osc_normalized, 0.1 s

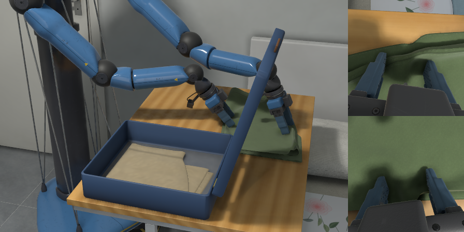R 586 269 22, 46 41 -78, 67 -75 0, 60. L 768 374 21, 39 16 -91, 37 -93 0, 60. Base. Camera 1639 -1017 886, -64 61 -46, 69 72 -1

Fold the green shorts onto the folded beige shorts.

[0.000, 0.000, 0.000, 0.000, 0.000, 0.000, -0.21, 0.000, 0.000, 0.000, 0.000, 0.000, 0.000, -0.20, 0.000, 0.000, 0.000]
